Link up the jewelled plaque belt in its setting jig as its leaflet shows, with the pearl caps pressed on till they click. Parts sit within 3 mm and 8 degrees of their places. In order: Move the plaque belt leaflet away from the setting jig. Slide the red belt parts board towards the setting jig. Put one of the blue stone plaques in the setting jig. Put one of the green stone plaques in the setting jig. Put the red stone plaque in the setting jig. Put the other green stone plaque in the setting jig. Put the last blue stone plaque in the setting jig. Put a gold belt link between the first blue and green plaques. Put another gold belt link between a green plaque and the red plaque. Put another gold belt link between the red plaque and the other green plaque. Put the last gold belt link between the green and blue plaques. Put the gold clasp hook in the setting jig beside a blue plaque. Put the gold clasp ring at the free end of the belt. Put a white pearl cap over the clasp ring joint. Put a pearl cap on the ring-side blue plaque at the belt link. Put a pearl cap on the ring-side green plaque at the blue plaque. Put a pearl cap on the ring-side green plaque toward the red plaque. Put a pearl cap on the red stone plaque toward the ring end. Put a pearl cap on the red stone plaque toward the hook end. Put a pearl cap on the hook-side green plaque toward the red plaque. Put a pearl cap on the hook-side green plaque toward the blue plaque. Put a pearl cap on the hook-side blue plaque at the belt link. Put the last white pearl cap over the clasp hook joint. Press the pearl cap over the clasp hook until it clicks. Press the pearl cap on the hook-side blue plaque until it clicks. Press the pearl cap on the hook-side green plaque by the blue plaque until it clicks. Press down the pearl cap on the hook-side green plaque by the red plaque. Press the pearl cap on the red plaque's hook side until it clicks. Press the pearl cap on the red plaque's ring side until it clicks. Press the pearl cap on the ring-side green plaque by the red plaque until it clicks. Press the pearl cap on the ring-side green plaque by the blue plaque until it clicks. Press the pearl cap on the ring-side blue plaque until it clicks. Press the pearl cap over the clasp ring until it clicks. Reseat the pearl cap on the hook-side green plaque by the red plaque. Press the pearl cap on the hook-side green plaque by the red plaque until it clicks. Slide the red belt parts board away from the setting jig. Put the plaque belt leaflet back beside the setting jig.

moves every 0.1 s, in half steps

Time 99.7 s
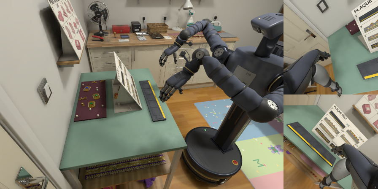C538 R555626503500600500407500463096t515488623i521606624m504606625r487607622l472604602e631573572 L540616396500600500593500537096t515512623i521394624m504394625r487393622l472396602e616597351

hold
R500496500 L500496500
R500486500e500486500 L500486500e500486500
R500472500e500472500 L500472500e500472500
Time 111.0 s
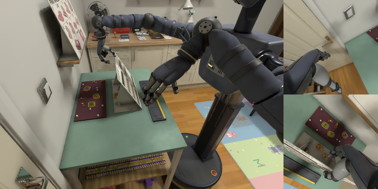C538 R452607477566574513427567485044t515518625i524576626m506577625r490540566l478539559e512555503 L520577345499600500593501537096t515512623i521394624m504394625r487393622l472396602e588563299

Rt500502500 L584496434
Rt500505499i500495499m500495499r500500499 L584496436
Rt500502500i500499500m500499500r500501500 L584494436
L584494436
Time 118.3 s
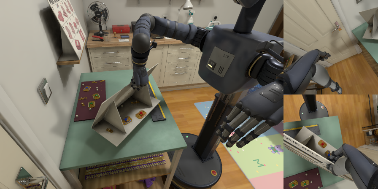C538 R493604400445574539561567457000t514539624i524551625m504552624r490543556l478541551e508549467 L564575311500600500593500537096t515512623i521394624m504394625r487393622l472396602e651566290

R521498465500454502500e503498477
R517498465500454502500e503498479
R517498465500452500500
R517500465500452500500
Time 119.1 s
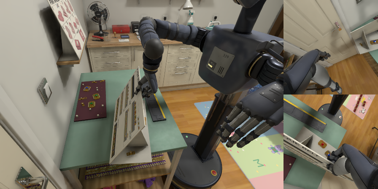C538 R499606383433574495574567506000t514539624i524551625m504552624r490543556l478541551e509552458 L564575311500600500593500537096t515512623i521394624m504394625r487393622l472396602e651566290

R505510474500452502500e501504487
R505510474500454502500e502504489
R504512472500454500500e501508487
R504512472500458500500
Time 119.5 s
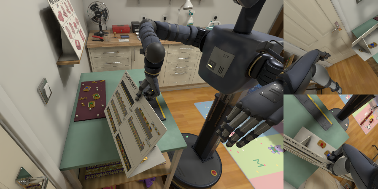C538 R500608377438574475569567528000t514539624i524551625m504552624r490543556l478541551e509554456 L564575312500600500593500537096t515512623i521394624m504394625r487393622l472396602e651566290

R503508479500468502500
R503504487498480502500
Ri494479489
hold
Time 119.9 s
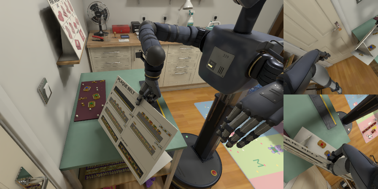C538 R500610372444574463561567542000t514539624i524551625m504553624r490543556l478541551e509555454 L564575311500600500593500537096t515512623i521394624m504394625r487393622l472396602e651566290

hold
R500496500500500500500
hold
hold
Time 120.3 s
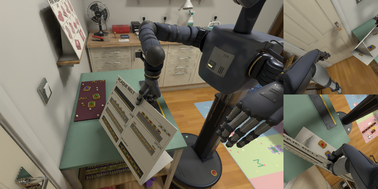C538 R500610372445574463561567542000t514539624i523551625m504552624r490543556l478541551e509555454 L564575311500600500593500537096t515512623i521394624m504394625r487393622l472396602e651566290

R502520502498502500500
R502540502498504500500
R500546502500504502500
R500536500
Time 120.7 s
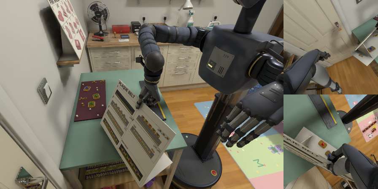C538 R500617373444574464562567541000t514539624i523551626m504552624r490543556l478541551e509559454 L564575311500600500593500537096t515512623i521394624m504394625r487393622l472396602e651566290

R502526502
R502518502
R502514502
R502512502
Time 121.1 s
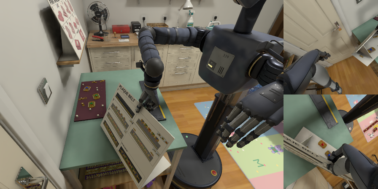C538 R500622373443574464562567541000t514539624i523551625m504552624r490543556l478541551e508562454 L564575311500600500593500537096t515512623i521394624m504394625r487393622l472396602e651566290

hold
Rm501489494
hold
hold
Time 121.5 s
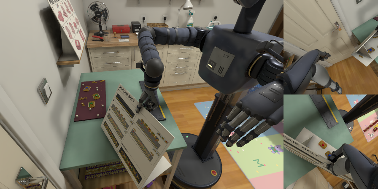C538 R500623373443574464562567540000t514539624i523551625m506552624r490543556l478541551e508562454 L564575312500600500593500537096t515512623i521394624m504394625r487393622l472396602e651566290

R502504498500500498500t502518493i498489495m500495497
Rt499500500i499500500m499500500
R500504500500500500500t500499500i500502500m499501500
Rt499498500i499503500m499503500
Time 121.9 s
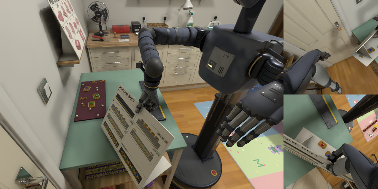C538 R500623373444574464562567540001t514537625i523552626m505553624r490543556l478541551e508562454 L564575312500600500593500537096t515512623i521394624m504394625r487393622l472396602e651566290

Rt500498499i500504500m499504500
Rt500493500i500510500m499509501r500499502l500499501
Rt501485499i500517500m500517501r500500504l500499504
Rt501488500i501515500m501514501r500498506l500499503
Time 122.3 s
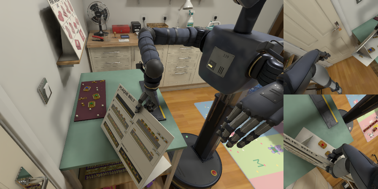C538 R500623373444574464562567540012t514532624i523559625m504559624r490542557l478541552e508563454 L564575311500600500593500537096t515512623i521394624m504394625r487393622l472396602e651566290

Rm502509501r500499503l501499505
Rr500500502l501499504
Rr500500502l501499504
Rl500500502
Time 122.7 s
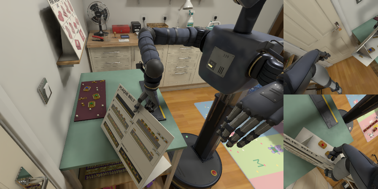C538 R500623373443574464562567540034t515522624i524571626m506571626r490542562l479539558e508563454 L564575311500600500593500537096t515512623i521394624m504394625r487393622l472396602e651566290

R507488503r500500502l500500502e500488502
R515470511r500500502l500500501e500476508
R522452516e500468516
R527444519r500499501
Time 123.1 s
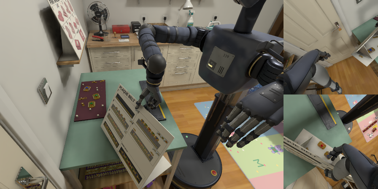C538 R503618374443574464562567540034t515522624i524572626m506571626r490541565l479539560e508558456 L564575311500600500593500537096t515512623i521394624m504394625r487393622l472396602e651566290

R523446521502506498500r500499501
R514456526501516496500
R501468531500532492500
R487480536499550488500
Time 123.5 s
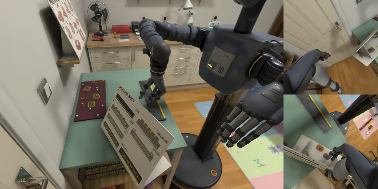C538 R506608380442576471569565532034t515522624i524572626m506571626r490540566l479539560e508554460 L564575311500600500593500537096t515512623i521394624m504394625r487393622l472396602e651566290

R480486539501560485500
R479490542500564484500e497494531
R476490540498564484500
R474490541498564484500
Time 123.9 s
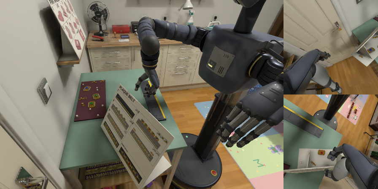C538 R502605390443582497582556497034t515522624i524572626m506571626r490540566l479539560e507553466 L564575311500600500593500537096t515512623i521394624m504394625r487393622l472396602e651566290

R477492542500562484500
R475492543500562484500
R473490543499564486500e499498543
R473490543495564487500e501496551
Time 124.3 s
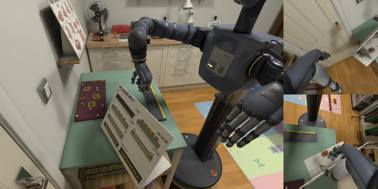C538 R497604399458588520578547458034t515522624i524572626m506571626r490540566l479539560e507554474 L564575311500600500593500537096t515512623i521394624m504394625r487393622l472396602e651566290

R475490544492562490500e503498559
R476490546488562492500e505504569
R474490547486562493500e508506574
R474490547484562493500e513502575
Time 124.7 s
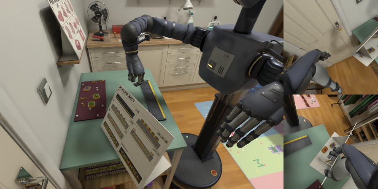C538 R492602409476593528553537424034t515522624i524572626m506571626r490540566l479539560e508554488 L564575311500600500593500537096t515512623i521394624m504394625r487393622l472396602e651566290

R474490547485562495500
R476490546485564495500
R476490546485564495500
R474490549486562493500
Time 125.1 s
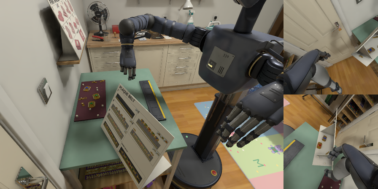C538 R488600418491596526518527405034t515522624i524572626m506571626r490540566l479539560e512555503 L564575311500600500593500537096t515512623i521394624m504394625r487393622l472396602e651566290

R474490549485562495500
R476492548485562499500e533500566
R478492550487562505500e537496564
R480490549488562509500e538498559
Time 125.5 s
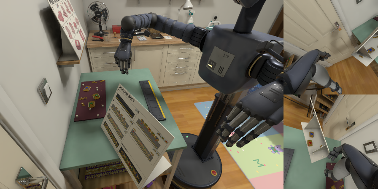C538 R482598429503599515468515406034t515522624i524572626m506571626r490540566l479539560e519556517 L564575312500600500593500537096t515512623i521394624m504394625r487393622l472396602e651566290

R480490548488564511500
R477490546490564510500
R478492548490562510500
R480492548489562513500
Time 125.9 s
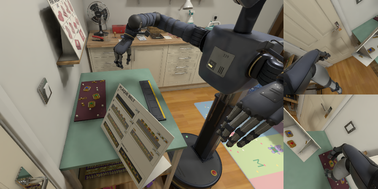C538 R477596439500600506429504430034t515522624i524572626m506571626r490540566l479539560e526557527 L564575311500600500593500537096t515512623i521394624m504394625r487393622l472396602e651566290

R480492548489564513500
R480492548490564510500
R482494541490556508500
R487494532492542508500e510496510
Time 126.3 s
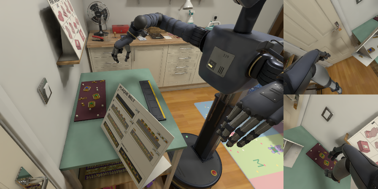C538 R473595449492600499406492468034t515522624i524572626m506571626r490540566l479539560e530558532 L564575312500600500593500537096t515512623i521394624m504394625r487393622l472396602e651566290

R492496520497526505500
R496498509500512502500
hold
R500500498500500500500
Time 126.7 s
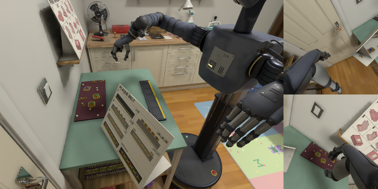C538 R472594451490599498403490480034t515522624i524572626m506571626r490540566l479539560e530557533 L564575311500600500593500537096t515512623i521394624m504394625r487393622l472396602e651566290

hold
Rt504502501i500504500m500501500
Rt528516498i502523499m500512503r500499507l500500501
Rt548536486i503546491m500542501r498507532l499501516
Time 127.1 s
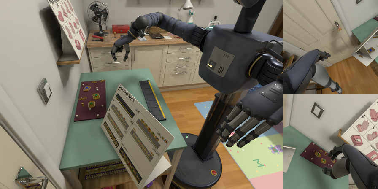C538 R472594451490599498403490480037t532530625i525585626m506578628r490539570l478539561e530557532 L564575312500600500593500537096t515512623i521394624m504394625r487393622l472396602e651566290

Rt547554468i502556481m499562490r494547553l493522540
Rt521561456i501543478m498560480r491592534l482565536
Rt495550462i500523483m498541476r490594500l481580509
Rt486530476i500510491r499560478l487561486
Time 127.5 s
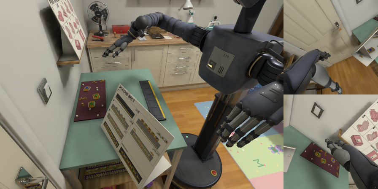C538 R472594451490599498403490480030t565597578i526637603m504648608r480632609l460608597e530557532 L564575311500600500593500537096t515512623i521394624m504394625r487393622l472396602e651566290

Rt489512491i500508492m500509491l497525484
Rt494503499r503507493l500507493
Ri498496505m500488511r504488510l505497504
Ri497496505m499488511r504488510l505497504
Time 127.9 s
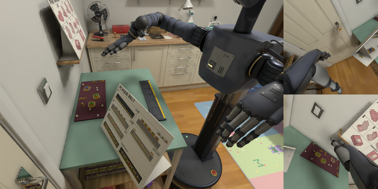C538 R472594451490599498403490480025t556604574i526641601m504647609r484637605l462620589e530557532 L564575311500600500593500537096t515512623i521394624m504394625r487393622l472396602e651566290

Rm499487511r503488510
Ri498492507m500486509r502487508l502495505
Ri499491508m500486509r501487508
Ri499490508m500488507r501486507l501495505
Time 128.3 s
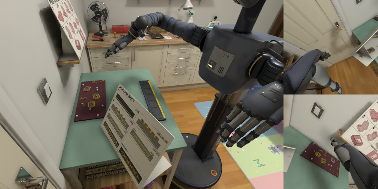C538 R472594451490599498403490480011t556604574i523629611m504629621r487621616l465615594e530557532 L564575311500600500593500537096t515512623i521394624m504394625r487393622l472396602e651566290

Ri499489508m500491504r500489505l501493506
Ri499489507
Ri499489506m500496501r500496502
Ri500491505m500496501
